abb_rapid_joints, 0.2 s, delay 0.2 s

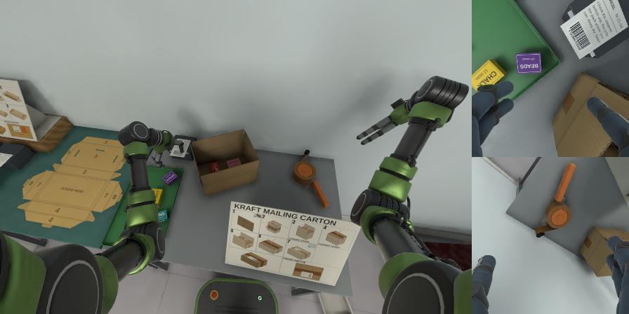R joints 29 40 89 5 -97 -150, 645 -464 359, 12 36 -92, -65 73 20, 126, tips 0 -75 146, 12 74 147, -12 74 147. L joints 17 18 94 37 -86 122, 617 313 186, 10 -1 -100, 69 -72 7, 86, tips 0 52 145, 12 -51 147, -12 -51 147. Torso joints 711. Base. Camera 108 3 908, 59 3 -81, 6 -100 0
T_ROB_R: MoveAbsJ [29.0,40.4,89.2,4.7,-96.8,-150.2], vmax, fine, tool0;
T_ROB_R: g_MoveTo 126.1;
T_ROB_R: Set_thumb [0.0,-75.1,145.7];
T_ROB_R: Set_index [11.5,73.8,146.5];
T_ROB_R: Set_middle [-11.5,74.4,146.7];
T_ROB_L: MoveAbsJ [17.4,18.4,93.9,37.1,-86.4,121.7], vmax, fine, tool0;
T_ROB_L: g_MoveTo 86.2;
T_ROB_L: Set_thumb [0.0,52.2,145.2];
T_ROB_L: Set_index [11.5,-50.9,146.7];
T_ROB_L: Set_middle [-11.5,-51.2,146.7];
Set_torso [711.1];
Set_base [0.0,0.0,0.0];

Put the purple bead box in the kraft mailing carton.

T_ROB_R: Set_thumb [0.0,-75.6,145.3];
T_ROB_R: Set_index [11.5,74.1,146.4];
T_ROB_R: Set_middle [-11.5,74.2,146.8];
T_ROB_L: MoveAbsJ [21.6,18.6,80.1,35.0,-78.2,118.6], vmax, fine, tool0;
T_ROB_L: g_MoveTo 86.6;
T_ROB_L: Set_thumb [0.0,52.3,145.1];
T_ROB_L: Set_index [11.5,-51.3,146.7];
T_ROB_L: Set_middle [-11.5,-51.2,146.6];
Set_base [0.0,-0.1,0.0];
